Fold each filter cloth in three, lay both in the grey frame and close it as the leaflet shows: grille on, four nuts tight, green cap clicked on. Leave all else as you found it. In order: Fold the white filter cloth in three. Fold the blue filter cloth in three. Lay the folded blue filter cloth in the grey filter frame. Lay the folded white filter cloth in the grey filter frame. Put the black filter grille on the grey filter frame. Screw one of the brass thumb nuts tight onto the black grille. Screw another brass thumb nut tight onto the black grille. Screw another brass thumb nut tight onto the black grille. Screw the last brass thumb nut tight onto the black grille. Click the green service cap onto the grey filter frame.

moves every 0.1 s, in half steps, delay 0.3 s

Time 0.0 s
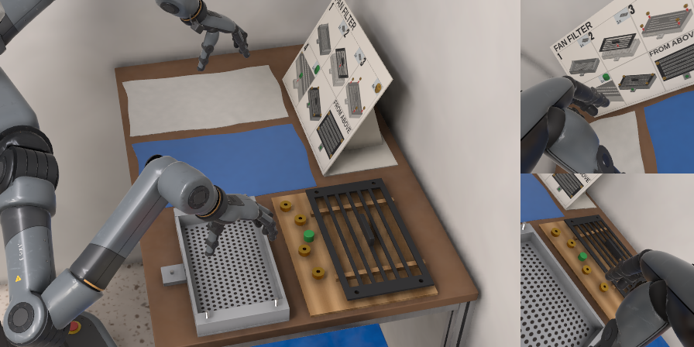C541 R482778521500600500584500555096t517487622i529606624m506607625r482607621e395777471 L471762654500600499417500445096t517513622i529394623m506393625r482393621e372723686

hold
R500496500 L500496500
R500488500e500488500 L500488500e500488500
R500474500e498474501 L500474500e500474500
R498462501e498460501 L497462499e500460500
R498454501e500456500 L497454499e500456500
R500444500e504452500 L500444500e499452498
R500446500e504452500 L500446500e501452497
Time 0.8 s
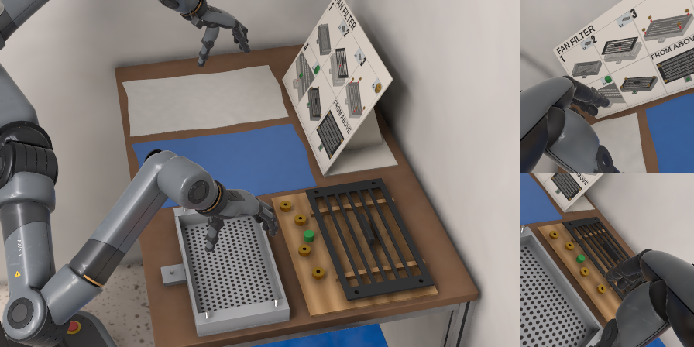C541 R482774521500600500584500555096t517487622i529606624m506607625r482607621e396775471 L471758654500600499417500445096t517513622i529394623m506393625r482393621e373720686

R500454500e502456499 L500454500e500456500
R499458498e500460500 L500460500e500458500
R500458500e500458500 L500458500e500458500
R500458500e500458500 L500458500e500458500
R500460500e500458500 L498460501e500460500
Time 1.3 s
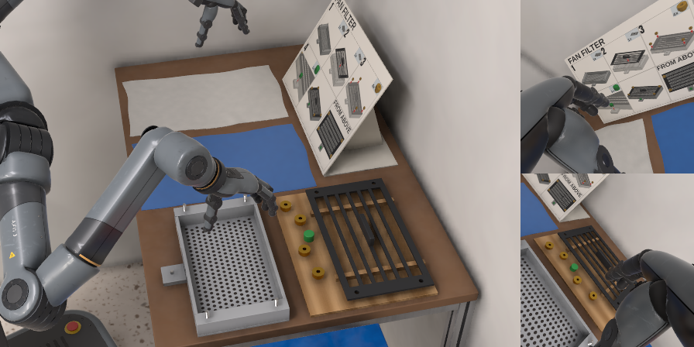C541 R482760521500600500584500555096t517487622i529606624m506607625r482607621e396762471 L471745654500600499417500445096t517513622i529394623m506393625r482393621e372708686

R500458500e500458500 L500458500e500460500
R500460500e498460501 L500460500e500460500
R500458500e498458501 L500458500e500458500
R498454501e500456500 L498456501e500454500
R498456501e499456498 L498458501e500456500
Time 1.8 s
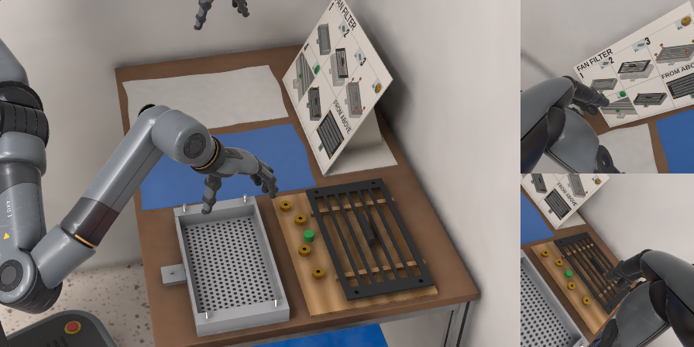C541 R482749521500600500584500555096t517487622i529606624m506607625r482607621e396751471 L471733654500600499417500445096t517513622i529394623m506393625r482393621e373697686

R500464500e497460499 L500462500e500460500
R500474500e493464500 L500472500e501464502
R500486500e494478501 L500486500e501478502
hold
hold
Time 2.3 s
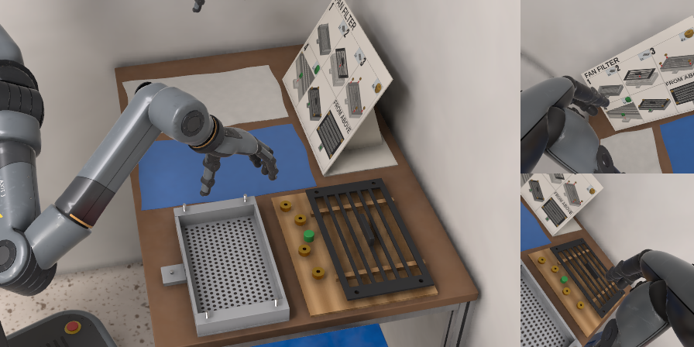C541 R482738521500600500584500555096t517487622i529606623m506607625r482607621e396739471 L471722654500600499417500445096t517513622i529394623m506393625r482393621e372685686

R500498500
hold
hold
B504500495
B514500481
R503500501 B527499463
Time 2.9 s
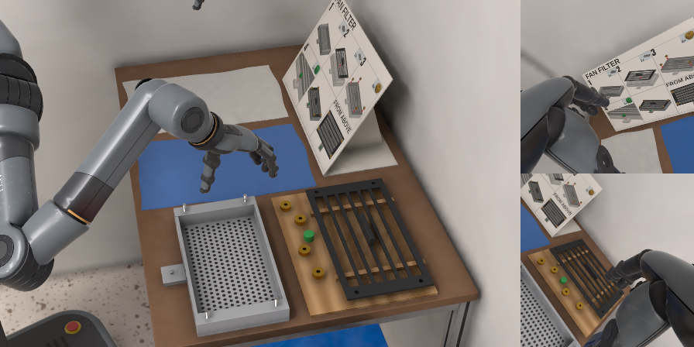C541 R482737521500600500584500555096t517487622i529606623m506607625r482607621e395737471 L471722654500600499417500445096t517513622i529394623m506393625r482393621e373682686

R507504500 L512504500 B534498452
B531499456
B520499473
R493496497 L490494499
R481490500
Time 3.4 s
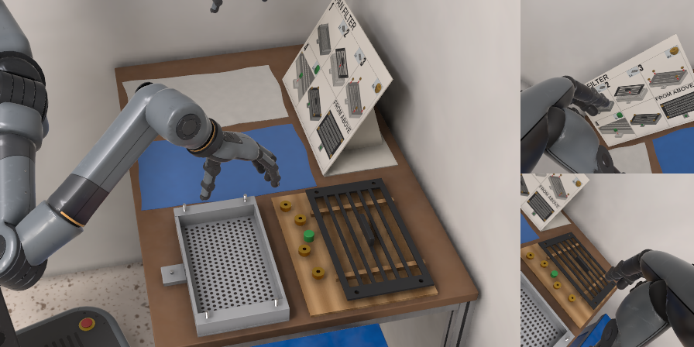C541 R483736513501600500589499547096t517487622i529606623m506607625r482607621e394737471 L485721646501600499412500453096t517513622i529394623m506393625r482393621e391682688

hold
R495496503
hold
hold
hold
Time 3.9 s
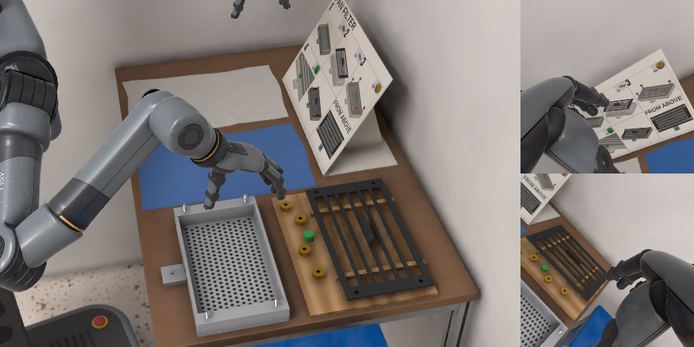C541 R484736509501600500591499542096t517487622i529606623m506607625r482607621e393737471 L492721642501600499410500457096t517513622i529394623m506393625r482393621e401682688

L493496500
hold
hold
L503502498
L505508490494500501500
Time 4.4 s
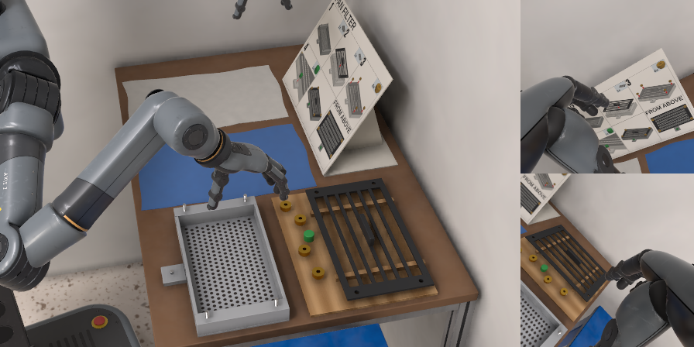C541 R486737509500600500591500542096t517487622i529606623m506607625r482607621e393737471 L494722642500600499410500457096t517513622i529394623m506393625r482393621e401682688

L500514474483500499500
L494520457471500499500
L490524438458498500500e498530513
L488526420443496500500e498536515
L485520408431492503500e495548519
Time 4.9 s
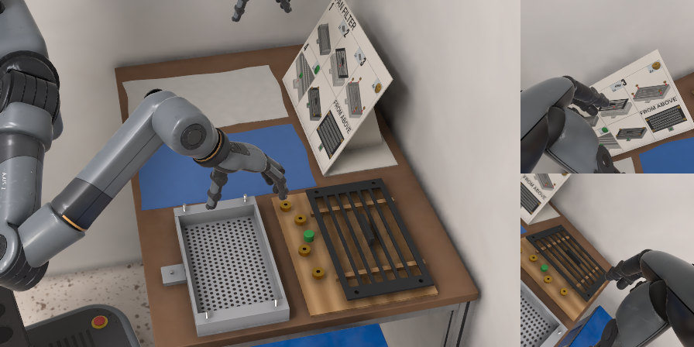C541 R486737509500600500591500542096t517487622i529606623m506607625r482607621e393737471 L494723639500600493410497457096t517513622i529394623m506393625r482393621e401684688

L481510397417486507500e494558520
L476490393402480513500e493564519
L474466401392476523500e486574523
L475442419381468532500e484584519
L483422447373462541500e475588520
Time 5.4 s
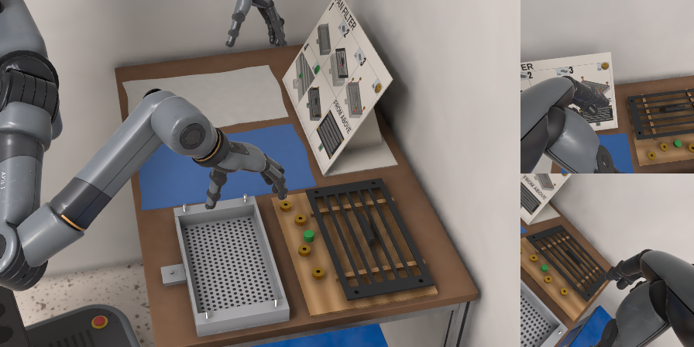C541 R486737509500600500591500542096t517487622i529606623m506607625r482607621e393737471 L490727615501581441413472460096t517513622i529394623m506393625r482393621e401695692

L495410480366460550500e468594517
L507406519362460558500e464602510
L520416558361460560500e458602505
L529438600359460564500e451604500
L533470633360460566500
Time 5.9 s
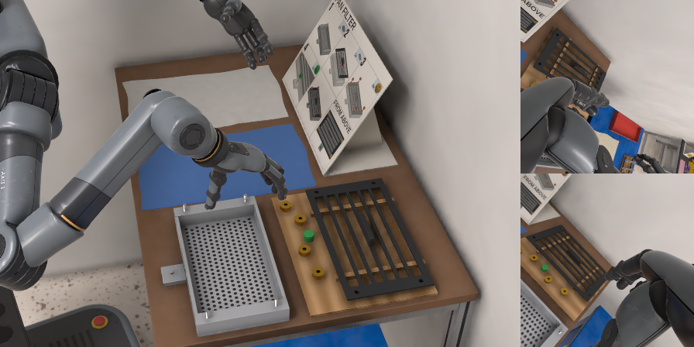C541 R485737509500600500591500542096t517487622i529606623m506607625r482607621e393737471 L486707596518486403439421500096t517513622i529394623m506393625r482393621e395716697

L532512657361458568500
L524556671362458569500
L510600675365458570500
L491638663369456570500e422590466
L468662642377454567500e421582460
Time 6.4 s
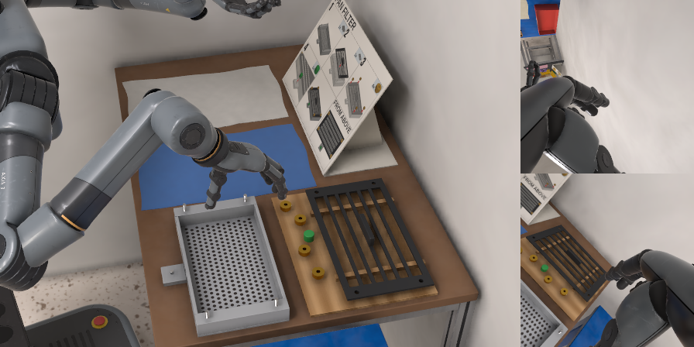C541 R485737509500600500591500542096t517487622i529606623m506607625r482607621e393737471 L495693627573433487468450580096t517513622i529394623m506393625r482393621e382742697

L443680617383454566500e419570461
L424682590391454563500e419558461
L407678562399454561500e423548459
L396662537411454558500e426538461
L390644516421458554500e432530462
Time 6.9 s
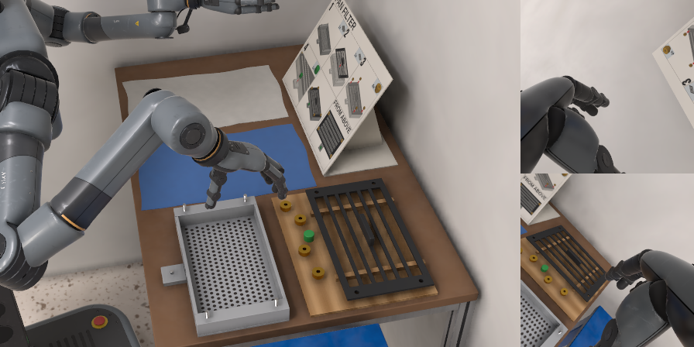C541 R485737509500600500591500542096t517487622i529606623m506607625r482607621e393737471 L490733670580521556440527575096t517513622i529394623m506393625r482393621e361763689

L392622501432462549500e438522465
L399600492443466545500
L407578487453472541500
L419560484462476533500
L437542485472482527500
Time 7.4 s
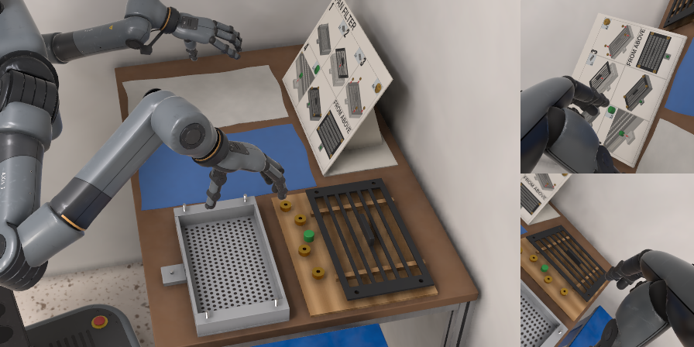C541 R485737509500600500591500542096t517487622i529606623m506607625r482607621e393737471 L462777678532590531406527519096t517513622i529394623m506393625r482393621e341772679

L455528488479488520500
L474516492489492512500
L489508497
L496502500499500503500
hold
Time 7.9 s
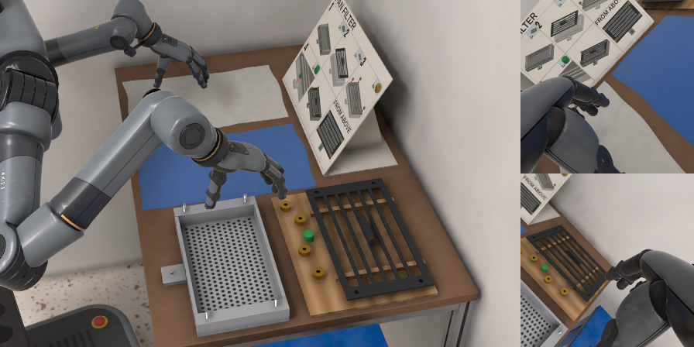C541 R485737509500600500591500542096t517487622i529606623m506607625r482607621e393737471 L441793673502600502400502494096t517513622i529394623m506393625r482393621e332774672

hold
hold
R501504502
R507514507501504502500e504508502
R513530518499508503500e512520509
R518544529499510503500e521530515
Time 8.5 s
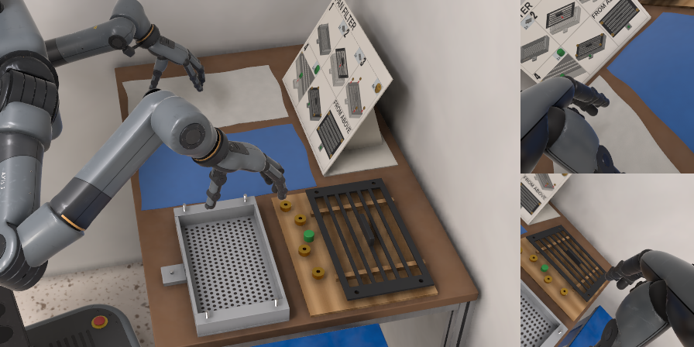C541 R485737509500600500591500542096t517487622i529606623m506607625r482607621e393737471 L439794673500600500400500493096t517513622i529394623m506393625r482393621e331775672

R522556543500510504500e524536520
R523560556499510503500e529540524
R523558568498510501500e533540527
R519550576499510498500e534540528
R515542578500508496500e531538530
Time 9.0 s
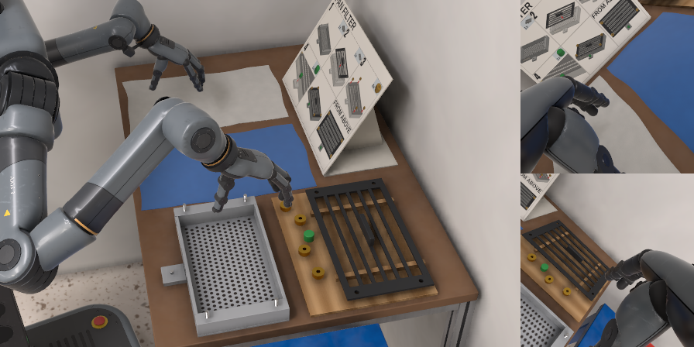C541 R489746515497600500593503536096t517487622i529606623m506607625r482607621e397742474 L439794673500600500400500493096t517513622i529394623m506393625r482393621e331775672

R509532572e526532526
R505522558501502494500e518522522
R503512538e511516514 L500500500
R501504516
hold
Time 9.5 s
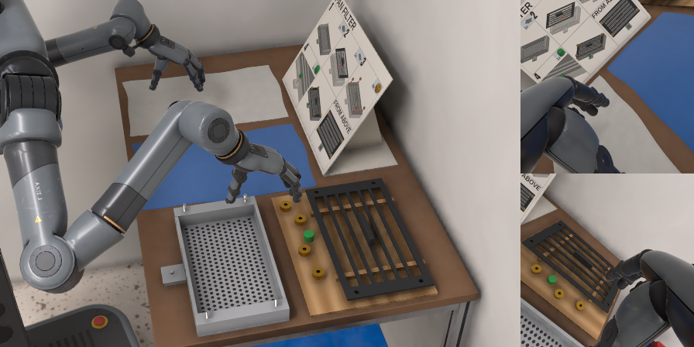C541 R494759535498600499596502529096t517487622i529606623m506607625r482607621e406752482 L439794673499600500400500493096t517513622i529394623m506393625r482393621e331775672

R500500500
hold
hold
hold
Rr501490501
Rr504458495
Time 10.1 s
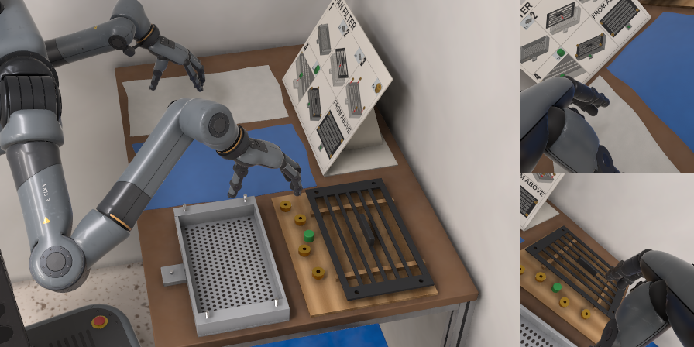C541 R494761540500600500596500528096t517487622i529606623m506607625r482607621e407754484 L440794673500600500400500493096t517513622i529394623m506393625r482393621e331775672

Rr505437468
Rr504449449
Rr501477454
hold
hold
R498502504r500500498 L501500502m500501500r500501500
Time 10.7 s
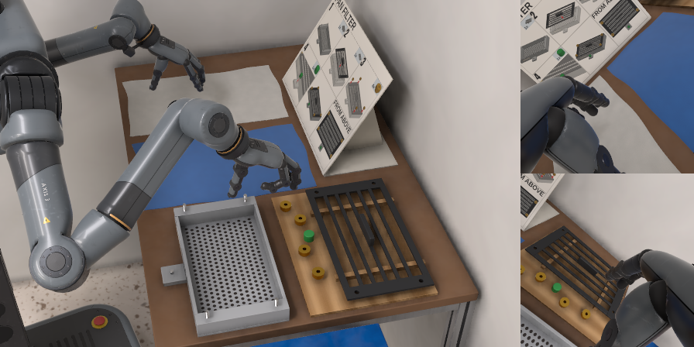C541 R494761540500600500596500528096t517487622i529606623m506607625r487540581e407754484 L440794673500600500400500493096t517513622i529394623m506393625r482393621e331775672

R496508528t500506502i499494501m500494500 L506500510t500495502i499506501m500506500r501506500
R494516555t500511502i499489501m500488500 L513502520t500489502i499511501m500512500r501511500
R494526581t500512502i499488501m500488500 L521506530i499511501m500512500r501512500
R491532600t500511500i499488500m500488500 L525508536t500489500i499512500m500512500r501512500
R489536615t500509499i499488500m500488500 L526506542t500490500i499512500m500512500r501512500
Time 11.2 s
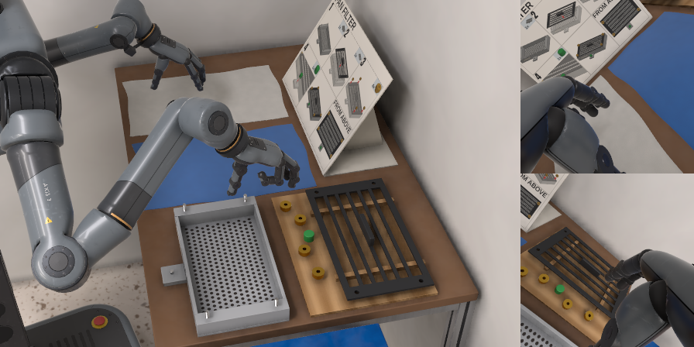C541 R494762544500600500596500528096t517490623i529602625m506604625r487540567e408754484 L440794674500600500400500493096t517510623i529398625m506397625r482397621e332775672

R487538623t500509500i499489500m500488500 L527506544500498500500t500490500i499511500m500512500r501512500
R489540627t500510500i500496500m500495500 L530508545t500489500i500504500m500505500r500505500
R489540629503500501500t500505500i500496500m500495500 L531508547t500497500i500504500m500505500r500505500
R488540628t500503500 L528506546t500498500
R486540629t500499500i500499500m500499500 L528506546t500501500i500500499m500501500
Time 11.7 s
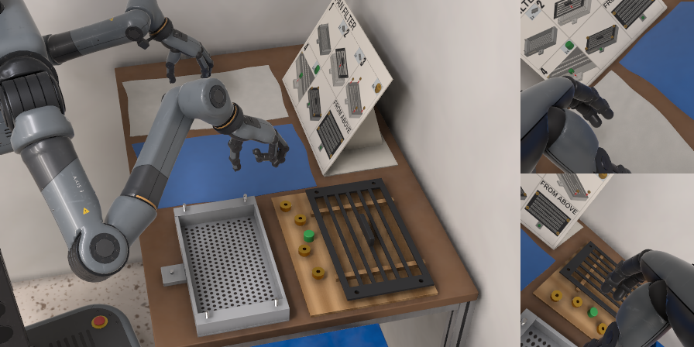C541 R491772573500600499596501528060t517507624i527583625m506584625r487540567e422756492 L447796685499600500400499492060t517493624i527417625m506417625r484417621e338773676

R488540628t500507499i500496499m500496499r500501498 L528506546t500492500i500503500m500501500
R486540629t500501500i500499500m500499500r500500499 L528506546t500499500i500501500
R487540631t500504500i500498500m500497500 L528508546t500497499i500503500m500502499
R488540628t500499500i500501500m500501500r500500501 L528508546t500501500i500499500m500501500
R488540628i500501500m500501500 L528508546i500499500
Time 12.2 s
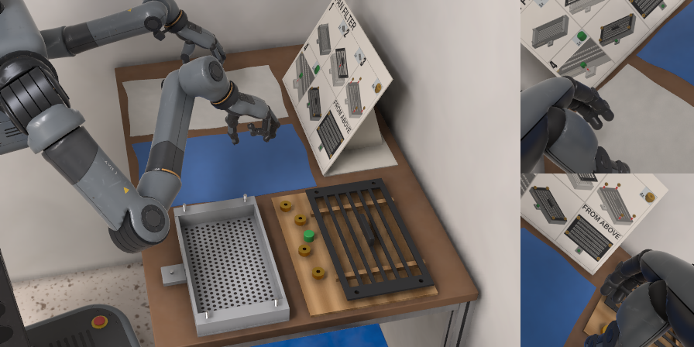C541 R488783608499600499596501528049t517514623i526579624m506580624r487540566e436764517 L455798697499600500400499492050t517486624i527420625m506419625r484420621e346771681

R488542628e510492607 L530506545i500499500
R490542628e506484609 L530506545
R489542627e507472606 L528510541
R487550623e504462606 L525518541
R490556617e490462605 L525528541
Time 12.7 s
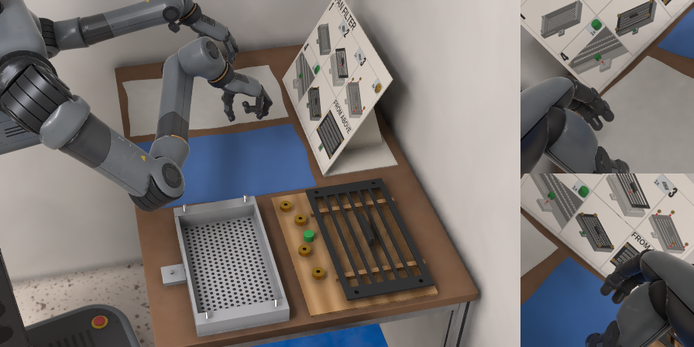C541 R484793643500600499596501528050t517514623i527580625m506580624r487540567e441765546 L463800710499600499400499492050t517487624i527420625m506420625r484420621e354767685

R491564600503502501500e472468600 L523544537
R491568581e469468587 L520558532
R492562559503500501500e478464568 L515556524
R496548543e483466555 L511544514
R501526521e488480531 L506524506
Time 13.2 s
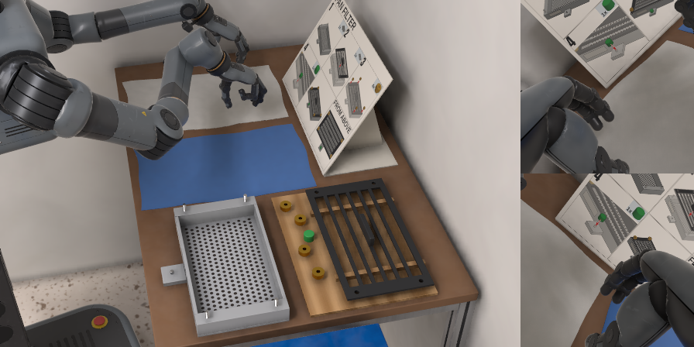C541 R481808674500600499596501528050t517514623i527580625m506580624r487540567e439756576 L470808720499600499400499493050t517487624i527420625m506420625r484420621e363763687

hold
hold
hold
hold
hold
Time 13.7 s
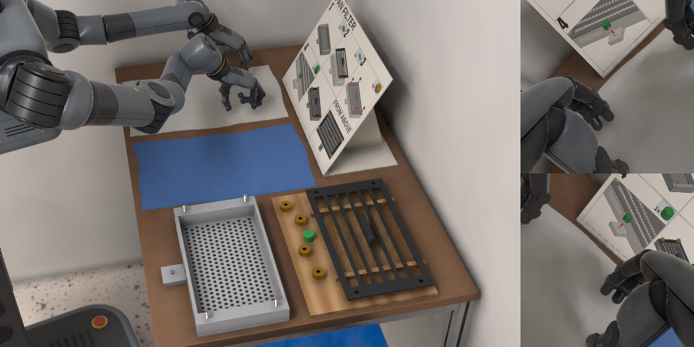C541 R480816682500600500596500528050t517514623i527580625m506580624r487540567e434749588 L472816723499600499400499493050t517487624i527420625m506420625r484420621e368763686

L498500501
hold
hold
hold
R498510501 L500510500
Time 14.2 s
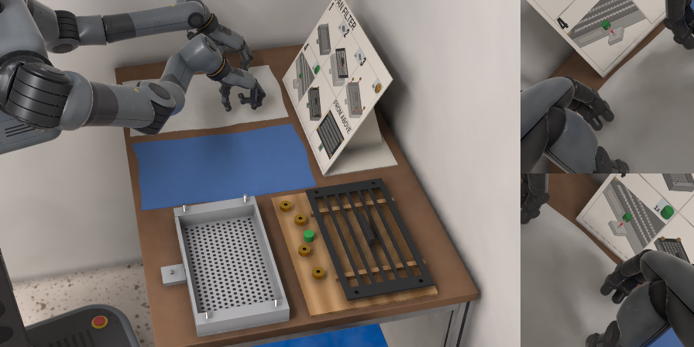C541 R480816681500600500596500528050t517514623i527580625m506580624r487540567e435749588 L472816723499600500400499492050t517487624i527420625m506420625r484420621e368763686

R497528499 L500528500
R497532499 L502532499
R497522499 L502520499
R497510499 L500508500
L500510500m500499500
R500508500
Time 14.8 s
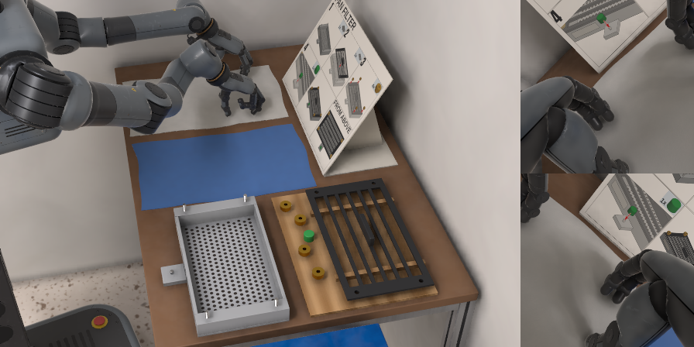C541 R480821681500600500596500528050t517514623i527580625m506580624r487540567e432749589 L472821723499600499400499492050t517487624i527420625m506420625r484420621e369763685

Rm500500501
Lm500498500
Lt500499499
Rt499499501 Li500499501
Rt500505500i500495500m500495500 Lt500495500i500505501m500504501r500505500
Lt500495500
Ri500495500m500495500 Lt500495500i499506500m500505500r500505500
Rt500504500i500495500m500496500 Lt500496500i499507499m500506499r500505500
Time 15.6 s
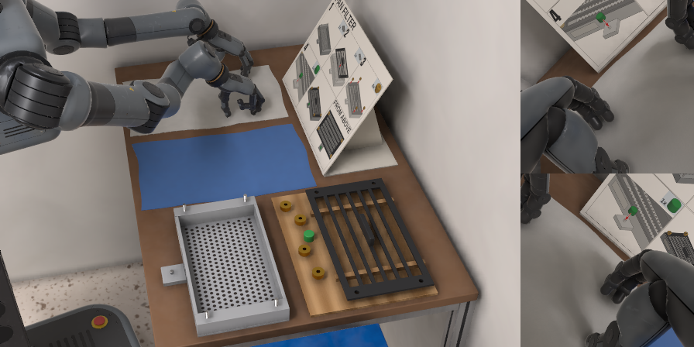C541 R480821681501600500596499528050t517514623i527580625m506580624r487540567e432749590 L472821723500600500400500492050t517486623i527421624m506420624r484420621e369763685

Rt500504500m500496500 Lt500496500i499507499m500506499r500505500
Ri500495500m500496500 Li499506500m500505500r500505500
R502506499t500504500i500495500m500496500 Lt500496500m500504500r500505500
Rt500504500i500495500m500496500 Lt500496500i500505500m500504500r500505500
R502508499t500504500i500495500m500496500 L497512502t500496500i499506500m500505500r500505500
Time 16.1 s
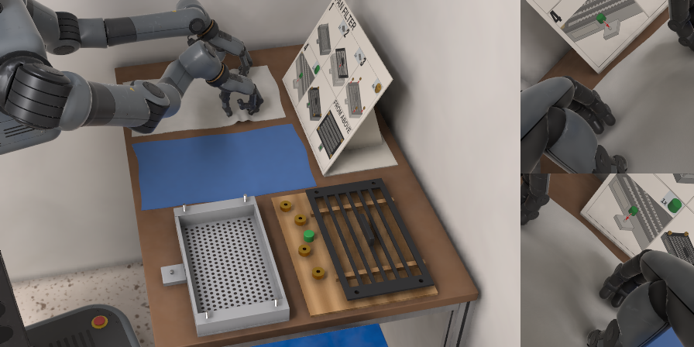C541 R480821681500600500596500528039t517518624i526574625m506573624r487540567e432749590 L473821723501600500400501492036t517480623i526428625m506428624r485428621e369763685

Rt500505500i500495500m500496501 Lt500496500i499506500m500504500r500505500
Ri499495500m500496501 Lt500496500i499506500m500504500r500505500
Rt500505500i499494500m500495500 L497512502t500496500i499507499m500505500r500505500
Rt500505500i499494500m500495500 Lt500495500i499507499r500505500
Rt500505500i499494500m500495500 L497510502t500495500i499506500m500505500r500506500
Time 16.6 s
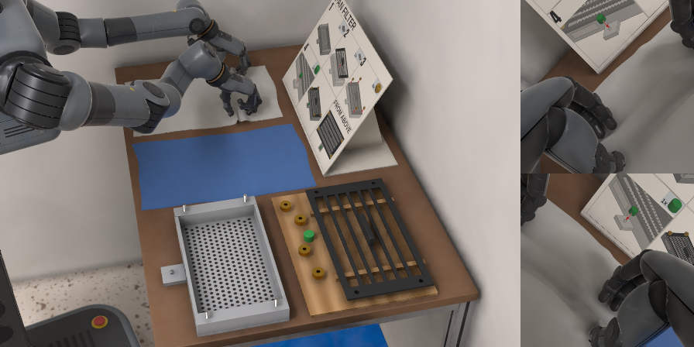C541 R480820682500600500596500528028t517523624i525568625m506567624r487540567e432749590 L473821723501600500400501493025t517475624i525434625m506434624r486436621e369763685

Rt500505500i499494500m500495500 Lt500495500i500505500m500505500r500506500
Rt500505500i499494500m500495500 Lt500495500i500505500m500505500r501506500
Rt500505500i499493499m500495500 Lt500495500i499506500m500505500r501506500
R501508497t500506500i499493499m500495500 Lt500494500i499506500m500505500r501506500
Rt500506500i499493500m500495500 L497512502t500494499i499507499m500505500r500505499
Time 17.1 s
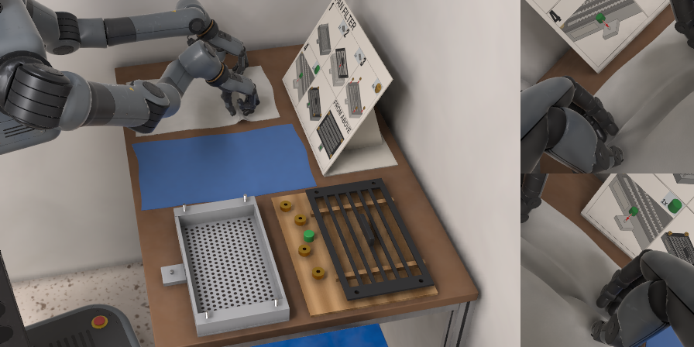C541 R480820682500600500596500528014t517529624i525560625m506560625r487540567e432749590 L472821723500600500400500492011t517470624i524442625m506441624r487444621e369763685

Rt500507500i500495500m500494500 Lt500493500i499507499m500505500
Ri500495499m500494499 Lt500497499i500503499m500506499
Rt500507498i500497499m500497499 Lt501493498i500505498m500502499
Rt501514496i499494498m500494497r500500498 L498512504t501486496i499508497m500505498
Rt502519494i499491497m500492496r500500497 Lt502481494i499509496m500505497
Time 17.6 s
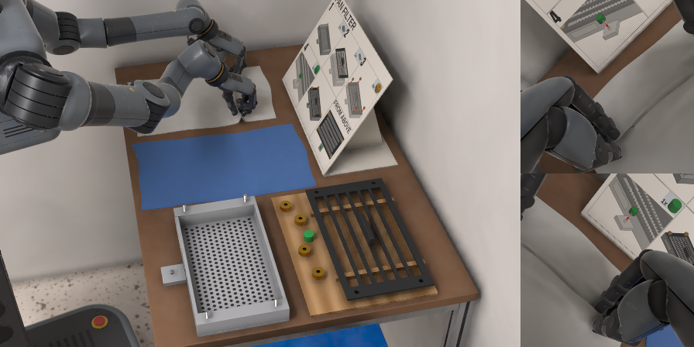C541 R480820682500600500596500528003t517534625i524552625m506554625r487540567e432749590 L472821723500600500400500492002t516466624i524447626m506448625r487452621e369763685

R503508498t502520493i499490496m500491495 Lt502480494
Rr500500497
Rm500492496r500500497
Rr500500497
Rr500500497 Lm500505498
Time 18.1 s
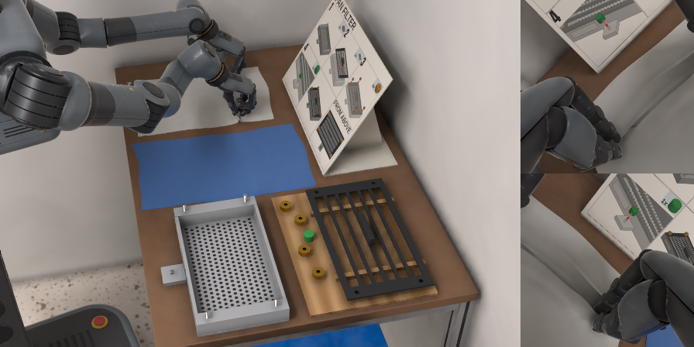C541 R480820682500600500596500528000t517535625i524550625m506552625r487540564e432749590 L472821723500600500400500492000t517465624i524453624m506449625r487452621e369763685

R501494497r500500497 L497498502
R496470498e533490482 L491474501
R486444497498500501500r500501498e552476475 L483444496i499508497
R472428494r500501498e549476472 L471424492m500505498
R456424490e535488473 L456420490
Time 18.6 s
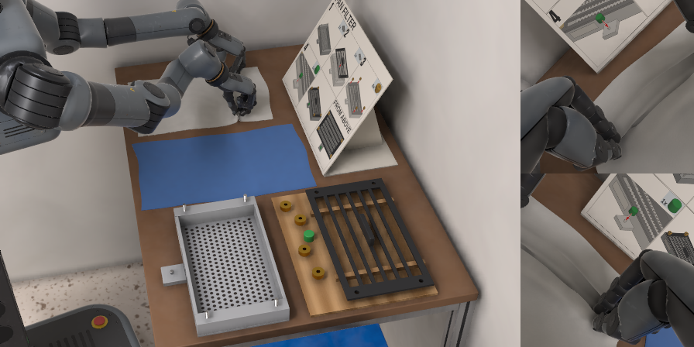C541 R479820681500600500596500528000t517536624i524550625m506551625r487541560e432750589 L472821723499600499400499493000t516465625i523453624m506450625r487452621e369763685

R442428489r500501499 L442426489
R430442489 L430442489
R422454487r500501499 L419456487
R415470484 L413472486
R410486483e491514496 L410486483
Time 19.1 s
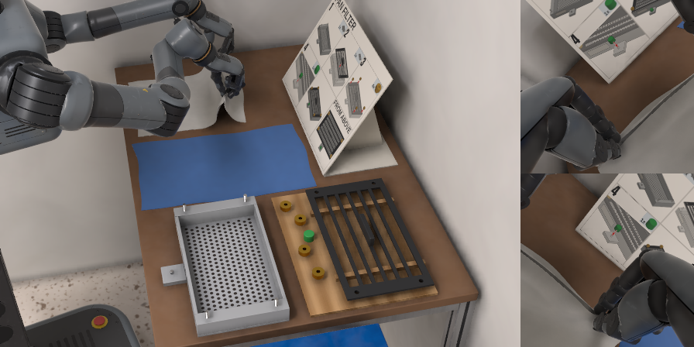C541 R471802680500600500596500528000t517536624i524550625m506551624r487542557e443746582 L463803721500600500400500492000t516464624i524452624m506450625r487452620e357764688

R408504484e484518501 L408502481
R412520484e478524502 L411518482
R418536485e473526502 L418536485
R427550489498500501500e472526504 L427552489
R440562490e472524504 L440564490
